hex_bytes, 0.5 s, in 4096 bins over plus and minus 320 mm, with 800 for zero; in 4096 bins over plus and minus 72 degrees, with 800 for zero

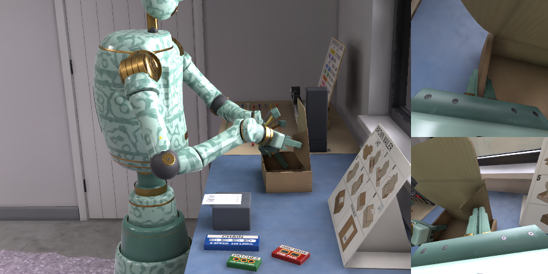R 283 534 1710, 85 37 38, 42 -1 -91, 2. L 273 677 1922, 56 83 -2, -4 0 -100, 9. Base. Camera 702, -1 28 96, 100 4 0

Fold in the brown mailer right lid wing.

86180298F6EB831869F1A800800800800800800FEE800800800
